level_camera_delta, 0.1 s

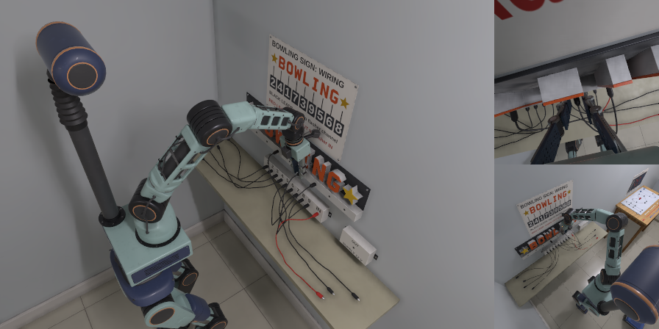R 203 969 999, 21 97 15, 56 0 -83, 27. Base. Camera 1205, 0 68 73, 100 -1 0

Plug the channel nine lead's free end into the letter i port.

R492480499500499499494 B500500500
